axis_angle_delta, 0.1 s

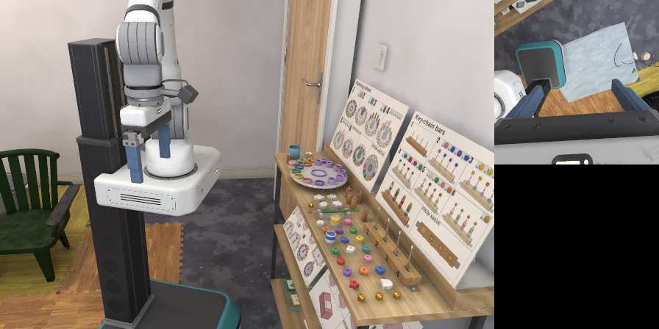R 194 -381 345, 1 0 -100, 0 -100 0, 110. Base. Camera 524 -1014 655, -20 89 -41, 97 23 2

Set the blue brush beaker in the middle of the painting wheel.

position: 2.3 1.3 0.0; rotation: -0.51 0.85 0.12 1.5
base: 0.1 0.2 1.4
